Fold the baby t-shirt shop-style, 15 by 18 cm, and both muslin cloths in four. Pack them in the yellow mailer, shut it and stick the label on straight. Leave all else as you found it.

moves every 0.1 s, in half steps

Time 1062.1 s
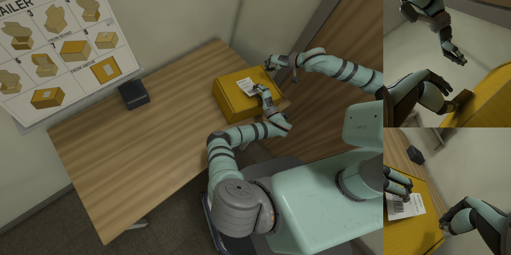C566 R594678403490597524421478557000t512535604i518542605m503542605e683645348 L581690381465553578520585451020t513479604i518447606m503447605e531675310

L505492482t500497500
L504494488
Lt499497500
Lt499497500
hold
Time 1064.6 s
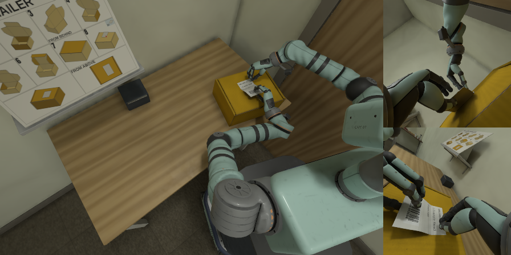C566 R579692399484598486402486515000t512535604i518542605m503542605e663651355 L582690379465553578520585451016t513475604i518447606m503447605e532677309

R484512489
hold
R499498497
hold
hold
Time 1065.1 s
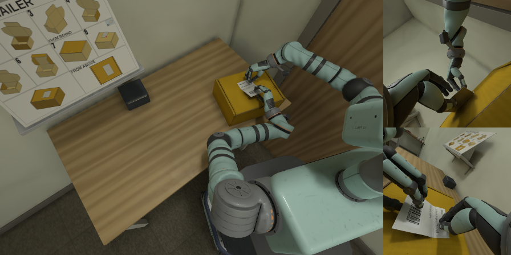C566 R577694398485597484402487512000t512535604i518542605m503542605e660652355 L582690379465553578520585451016t513475604i518447606m503447605e532677309

hold
R499500497 Lt499501500
R499502497
R498502499
R498502499
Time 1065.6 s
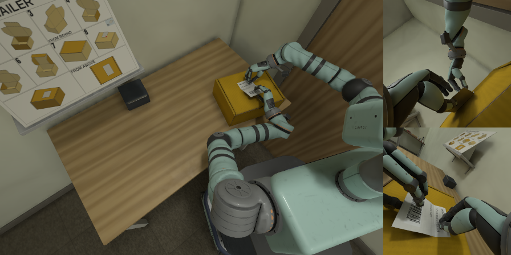C566 R577695398485597484402487512000t512535604i518542605m503542605e660653355 L582690379465553578520585451016t513476604i518447606m503447605e532677309

R499502497 Lt499500500
R499502497
R499504497 Lt500499501
R499504497499500502500
hold
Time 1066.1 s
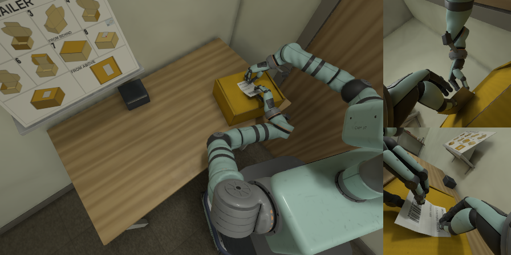C566 R577696398484597483402486512000t512535604i518542605m503542604e660653355 L582690379465553578520585451016t512475605i518447606m503447605e532676309

hold
hold
Lt501499499
hold
Lt501500499
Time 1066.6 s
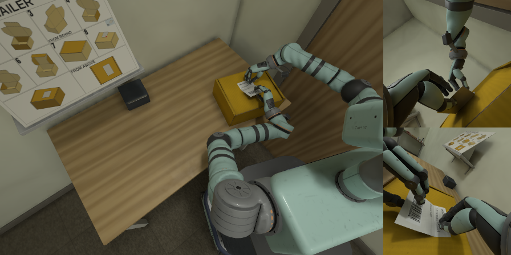C566 R577696398484597483402486512000t512535604i518542605m504542604e660654355 L582690379465553578520585451015t512474605i518447606m503447605e532676309

hold
hold
hold
L499496494
L500498493
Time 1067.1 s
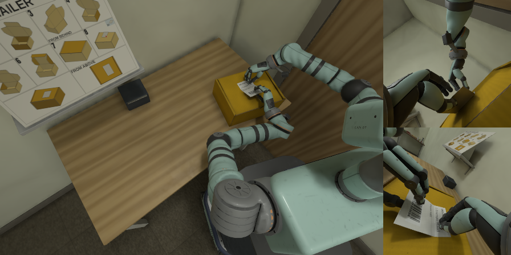C566 R577696398484597483402486512000t512535604i518542605m504541604e660654355 L582690379465553578520585451016t513475604i518447606m503447605e532677309

L502498490
L505496486
Rt501504499i499496499 L505496486
Rt501506498i499495498 L504498488
L502498487
